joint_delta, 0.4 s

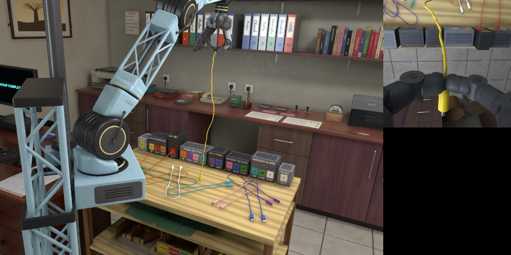R joints -25 35 28 48 -11 99 -85, 651 482 1446, -6 7 -100, -66 75 9, 0, tips 0 -14 158, 30 95 176, 0 7 160, -30 105 172. Torso joints 584. Base. Camera -9 -986 1565, 33 89 -31, 94 -34 4

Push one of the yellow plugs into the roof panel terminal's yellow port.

R491519500469493514486500t500505498i500500500m500492496r500500500
